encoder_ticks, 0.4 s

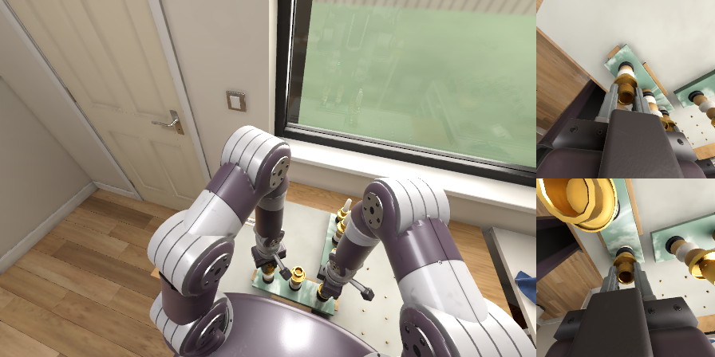R joints -25 20 44 116 -23 0 -35, 281 -87 135, -1 0 -100, 99 -13 -1, 29. L joints -19 20 33 128 -21 0 80, 280 113 165, -1 0 -100, 64 -77 0, 29. Torso joints 799. Base. Camera 15 25 894, 64 22 -74, 32 -95 0
1768,2273,2552,3373,1785,2044,1654,29,1832,2275,2422,3501,1810,2045,2955,29,799,0,0,2048

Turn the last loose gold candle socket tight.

1769,2250,2587,3351,2072,2051,1948,17,1827,2258,2445,3486,1537,2053,2639,17,799,0,0,2048
